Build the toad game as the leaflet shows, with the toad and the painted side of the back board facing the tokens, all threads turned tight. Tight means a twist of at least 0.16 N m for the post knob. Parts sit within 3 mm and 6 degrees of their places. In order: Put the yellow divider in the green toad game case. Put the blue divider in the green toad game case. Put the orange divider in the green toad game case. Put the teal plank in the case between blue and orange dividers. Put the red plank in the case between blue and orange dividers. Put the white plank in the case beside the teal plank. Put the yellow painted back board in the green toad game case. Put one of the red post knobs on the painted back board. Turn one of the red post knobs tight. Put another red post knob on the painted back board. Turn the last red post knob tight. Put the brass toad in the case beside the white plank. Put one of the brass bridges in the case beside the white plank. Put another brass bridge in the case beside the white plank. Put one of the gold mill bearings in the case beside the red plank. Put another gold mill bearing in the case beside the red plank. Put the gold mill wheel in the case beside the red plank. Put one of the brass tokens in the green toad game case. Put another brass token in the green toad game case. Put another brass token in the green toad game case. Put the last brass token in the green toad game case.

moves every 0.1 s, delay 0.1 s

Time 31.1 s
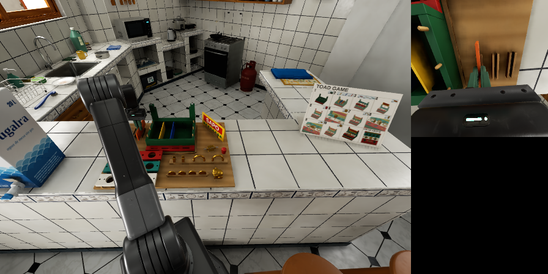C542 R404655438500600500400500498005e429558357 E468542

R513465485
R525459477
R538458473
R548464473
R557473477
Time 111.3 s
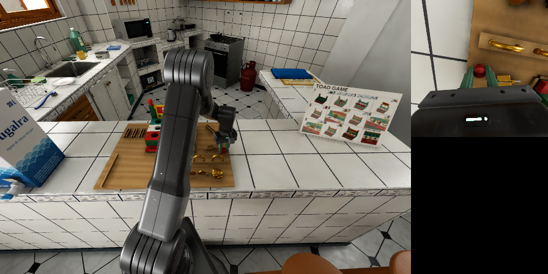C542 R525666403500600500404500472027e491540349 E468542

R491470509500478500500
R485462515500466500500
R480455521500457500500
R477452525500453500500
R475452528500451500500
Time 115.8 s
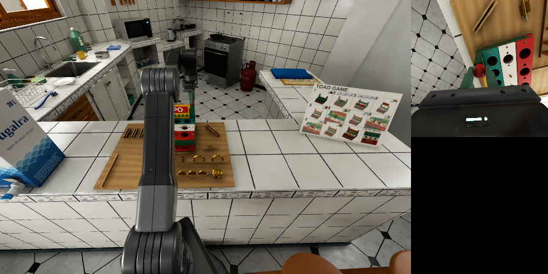C542 R481623458499600500462500408027e468556367 E468542

R500500499500558500500
R500500499500558500500
R500500499500558500500
R500500499500558500500
R500500499500559500500
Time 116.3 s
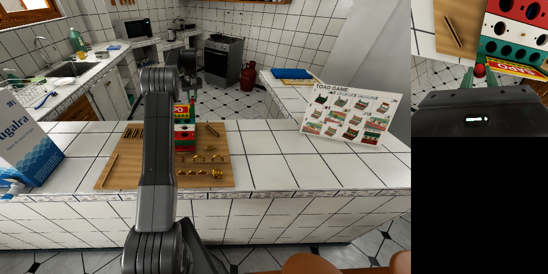C542 R481623458500600500403500477027e468556366 E468542

R500500499500559500500
R500500499500558500500
R500500499500558500500
R500500499500558500500
R500500499500558500500
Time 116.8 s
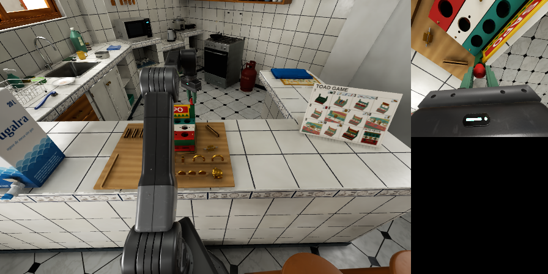C542 R481623458500600500433500574027e468556366 E468542

R500500499500558500500
R500500499500558500500
R500500499500558500500
R500500499500558500500
R500500499500558500500
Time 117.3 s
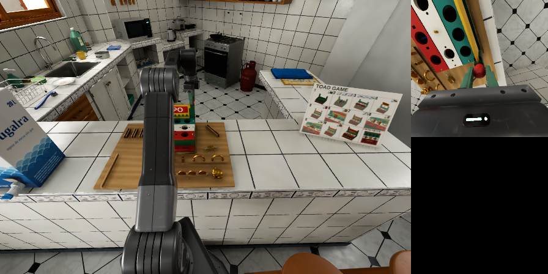C542 R481623458501600500531500595027e467557367 E468542

R500500499500558500500
R500500499500556500500
R500500499500547500500
R500500499500534500500
R500500499500519500500
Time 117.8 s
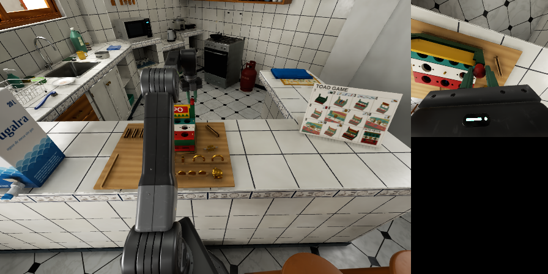C542 R481623458500600499596500527027e468557367 E468542

hold
hold
hold
R500500499500500500510
hold
hold
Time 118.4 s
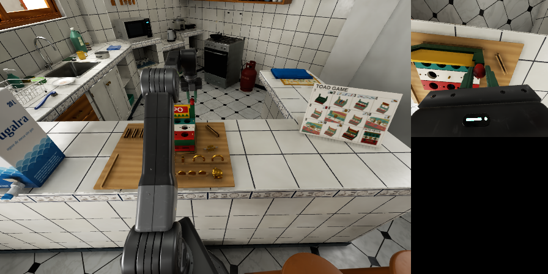C542 R481623458500600499598500521028e468557367 E468542

hold
R499497498500494500500
R499497498500482500500
R499498498500468500500
R500499498500454500500
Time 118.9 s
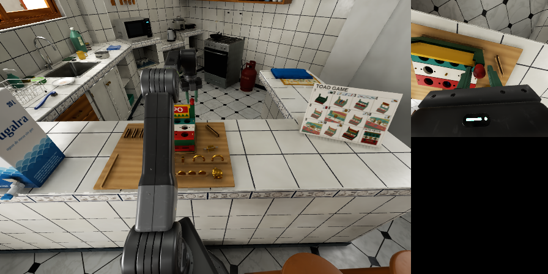C542 R481623458500600499593500537037e467557367 E468542

R500499498501446500500
R500499499500443500500
R500498499500442500500
R500499499500442500500
R500499498500442500500
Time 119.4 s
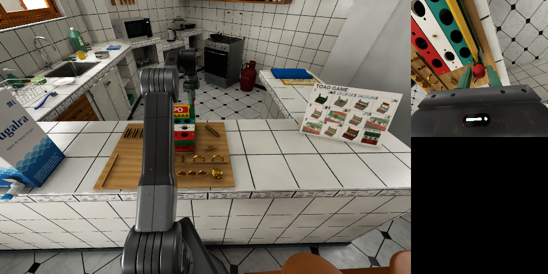C542 R481623458501600500519500598037e467557367 E468542

R499499498500442500500
R499499498500442500500
R500499498500442500500
R500499499500443500500
R500499499500443500500
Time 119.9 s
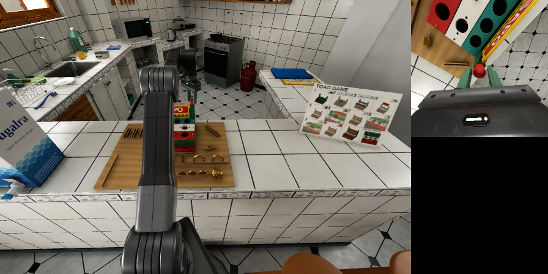C542 R481623458500600501423500564037e467556366 E468542

R499499498500442500500
R499499498500442500500
R499499498500442500500
R500499499500442500500
R500499499500442500500
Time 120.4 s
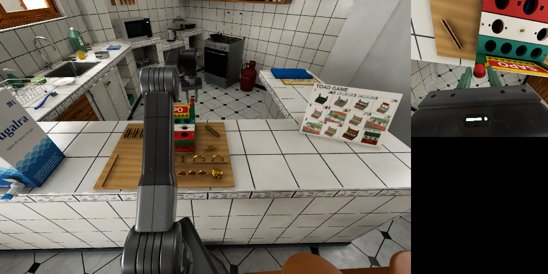C542 R481623458500600500407500465037e468556366 E468542

R500499498500443500500
R499499498500443500500
R499498498501442500500
R500499498501442500500
R500499498500442500500
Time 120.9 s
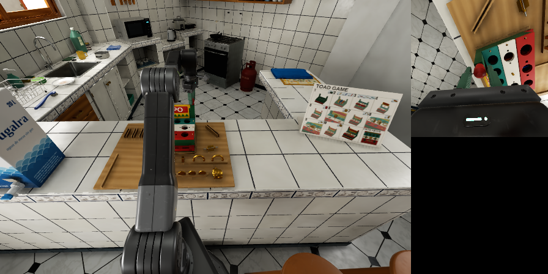C542 R481623458499600500485500401037e468556366 E468542

R500499499500442499500
R499499499500442500500
R499498498500443500500
R500499498500443500500
R500499498501449500500
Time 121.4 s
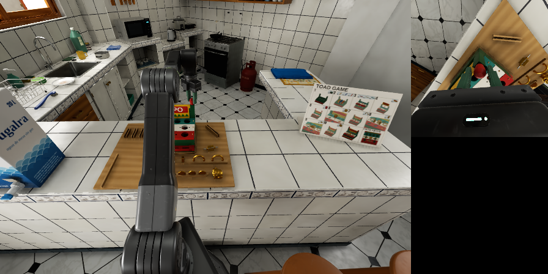C542 R481623458500600499579500438037e468557367 E468542

R500499498501460500500
R500498498500474500463
R500499499500488500500
hold
hold
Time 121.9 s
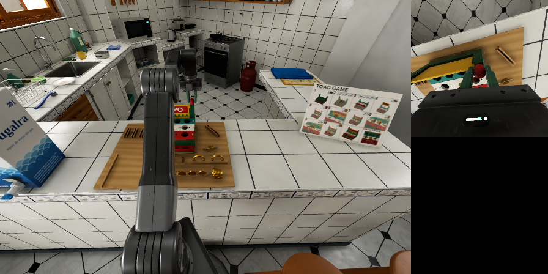C542 R481623458500600499599500486027e468557367 E468542

hold
hold
R499499498500507500500
R499499498500518500500
R499499498500532500500
R500499498500546500500
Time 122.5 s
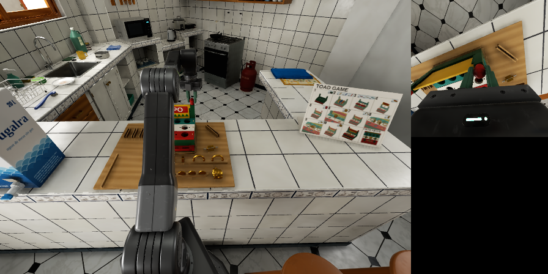C542 R481623458500600499592500461027e467557367 E468542

R500499498500554500500
R499499498500557500500
R499499499500558500500
R499499499500558500500
R499499499501558500500
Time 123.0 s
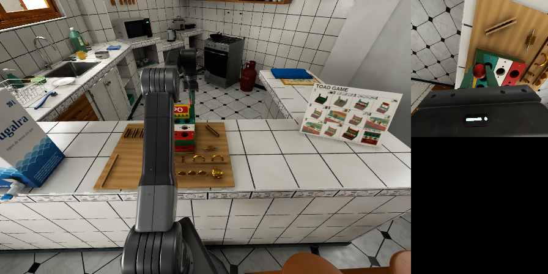C542 R481623458500600499525500403027e468557367 E468542

R499499499501558500500
R499499499500558500500
R499499499500558500500
R499499499501558500500
R499499499501557500500
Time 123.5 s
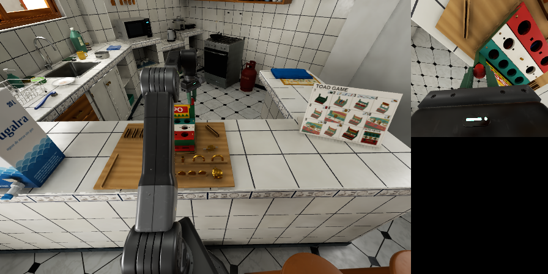C542 R481623458500600500427500431027e468556367 E468542

R500499500500557500500
R500499500500558500500
R500499500501558500500
R500499500501558500500
R500499500500558500500
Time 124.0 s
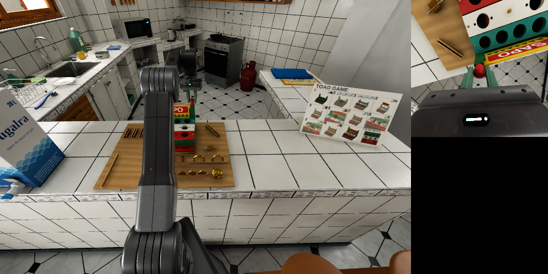C542 R481623458500600500404500529027e468556367 E468542

R500499499500558499500
R500499499500558499500
R500499499501558499500
R500499499500558499500
R500499499500558500500
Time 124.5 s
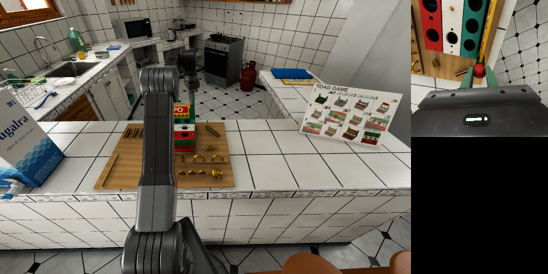C542 R481623458501600500479500598027e467556366 E468542

R500499499500558500500
R500499499500558500500
R500499499500558500500
R500499499500558500500
R500499498500551500500
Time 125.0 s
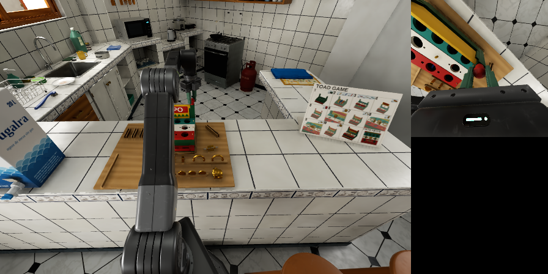C542 R481624458500600499575500566027e467557367 E468542

R500499498500540500500
R500499498500526500500
R500499498500512500500
hold
hold
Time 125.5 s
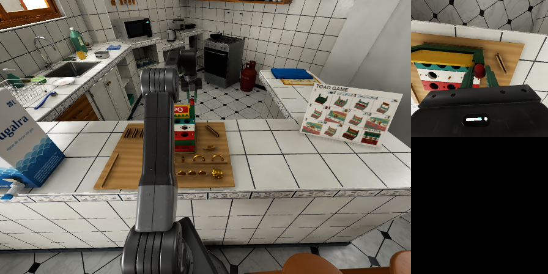C542 R481624458500600499598500520027e468557367 E468542

R500499498500500500510
hold
hold
hold
R499499499500498500500
R499499499500488500500
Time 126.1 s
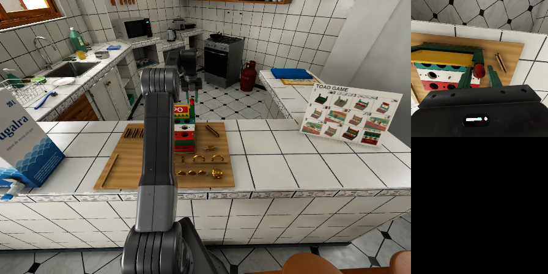C542 R481624458500600499598500520037e468557367 E468542

R499499499500475500500
R500498498500460500500
R500498498501449500500
R500499498501444500500
R500499498500442500500
